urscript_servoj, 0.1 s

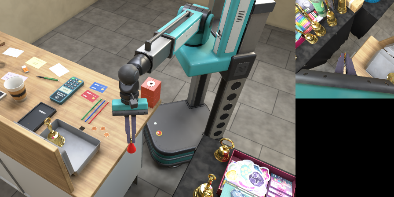R joints -45 98 148 13 -80 -34, 535 568 292, 7 37 -93, 98 -19 -1, 7. Torso joints 673. Camera 657 1141 1144, -21 -66 -73, -96 27 3
servoj([-0.7865, 1.7161, 0.148, 0.2195, -1.3971, -0.5934])
rq_move(241)
set_torso([0.673])

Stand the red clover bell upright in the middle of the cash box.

servoj([-0.7322, 1.7273, 0.167, 0.1806, -1.3888, -0.4901])
rq_move(255)
